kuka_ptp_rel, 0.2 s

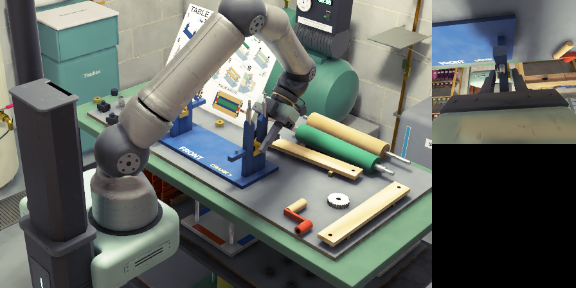R joints 22 40 25 98 -13 90 9, 426 -39 101, -69 0 -72, 0 -100 0, 37. Torso joints 526. Base. Camera -645 -963 904, 62 61 -50, 71 -70 2

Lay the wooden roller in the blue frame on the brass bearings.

PTP_REL {A1 -0.82, A2 -0.12, A3 -0.44, A4 -3.37, A5 0.43, A6 2.57, A7 1.12}
GRIP(67.7)
